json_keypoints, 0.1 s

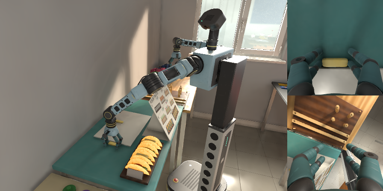R 454 -199 1147, 0 0 -100, -67 -74 0, 53, tips 19 -35 131, 19 35 131, -19 35 131, -19 -35 131. L 300 651 855, -1 3 -100, 92 39 0, 60, tips 19 39 131, 19 -38 131, -19 -42 131, -19 41 131. Base. Camera -494 1212 1629, 62 -66 -42, -72 -69 1
{"right": {"points": [454.4, -199.2, 1267.3, 478.9, -171.5, 1147.4, 429.7, -226.0, 1147.3], "thumb": [18.6, -35.0, 131.0], "index": [18.6, 34.7, 131.1], "middle": [-18.6, 34.6, 131.0], "ring": [-18.6, -35.1, 131.2]}, "left": {"points": [301.6, 646.5, 975.0, 336.8, 666.1, 855.1, 262.8, 635.1, 855.1], "thumb": [18.6, 38.8, 131.1], "index": [18.6, -37.6, 130.9], "middle": [-18.6, -41.8, 131.2], "ring": [-18.6, 41.4, 131.2]}, "base": [0.0, 0.0, 0.000]}

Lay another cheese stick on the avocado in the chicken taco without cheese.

{"right": {"points": [454.2, -199.2, 1267.5, 478.7, -171.5, 1147.5, 429.4, -226.1, 1147.4], "thumb": [18.6, -35.3, 131.0], "index": [18.6, 34.6, 131.1], "middle": [-18.6, 34.5, 131.1], "ring": [-18.6, -35.4, 131.2]}, "left": {"points": [302.3, 644.9, 974.9, 337.8, 663.6, 854.9, 263.4, 634.2, 855.0], "thumb": [18.6, 38.6, 131.1], "index": [18.6, -37.2, 130.9], "middle": [-18.6, -38.8, 131.3], "ring": [-18.6, 38.7, 131.4]}, "base": [-0.1, 0.2, 0.000]}
